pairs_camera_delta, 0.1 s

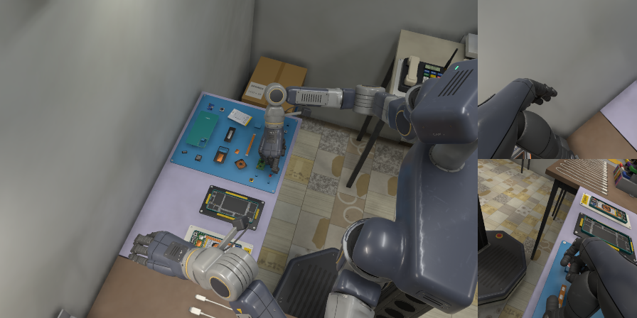R 138 15 1414, 23 61 76, -32 79 -53, 31, tips 15 15 107, 16 78 108, 6 44 75, -10 40 66, -21 39 60. L -153 205 900, -26 42 87, 84 55 -1, 96, tips 15 12 123, 21 -106 124, 4 -106 125, -12 -107 122, -28 -104 102. Base. Camera 2029, 4 -55 -84

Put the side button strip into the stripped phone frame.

R: position x=-7 y=-11 z=+8 grip=+1 thumb thumb_x=+0 thumb_y=+0 thumb_z=+0 index index_x=-1 index_y=+0 index_z=+0 middle middle_x=+0 middle_y=+0 middle_z=+0 ring ring_x=+0 ring_y=+0 ring_z=+0 little little_x=+0 little_y=+0 little_z=+0 | L: position x=+0 y=+0 z=+0 | base forward=+0 left=+0 turn_left=+0.0
